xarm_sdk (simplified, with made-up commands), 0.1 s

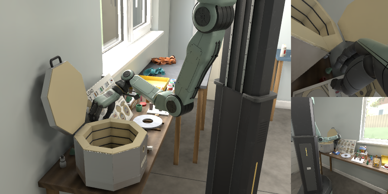R 371 -429 152, 32 -9 -94, 91 29 29, 28, tips 19 33 149, 30 79 150, 8 80 149, -14 48 80. Base. Camera 834 891 846, -44 -81 -38, -88 47 1
arm.set_servo_cartesian([371.2, -429.1, 151.9, 163.2, 10.1, 104.9])
arm.set_gripper_position(206)
arm.move_thumb(19.4, 32.6, 148.6)
arm.move_index(30.4, 79.3, 149.7)
arm.move_middle(7.8, 80.0, 149.4)
arm.move_ring(-13.7, 48.4, 79.8)
base.move(0.0, 0.0, 0.0)

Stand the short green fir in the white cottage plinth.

arm.set_servo_cartesian([374.7, -440.6, 153.1, 163.2, 10.1, 104.8])
arm.set_gripper_position(205)
arm.move_thumb(19.0, 32.8, 148.3)
arm.move_index(30.4, 79.5, 149.7)
arm.move_middle(7.8, 80.1, 149.4)
arm.move_ring(-13.7, 48.3, 79.0)
base.move(-0.3, 0.0, 0.0)
